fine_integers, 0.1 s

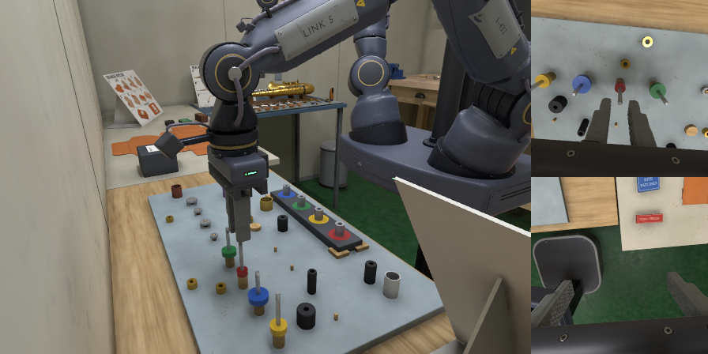R 275 -418 1086, 0 0 -100, 0 -100 0, 110. L 615 169 923, 0 0 -100, 1 -100 0, 20. Base. Camera 756 577 1174, -39 -85 -37, -90 43 -3
27546,-41778,108603,-31399,1,29,11000,61528,16887,92275,-31383,-85,-9,1981,0,0,0

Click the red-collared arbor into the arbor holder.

27535,-41778,108602,-31404,1,15,11000,61433,16739,89679,-31382,-86,14,1981,8,-18,-4
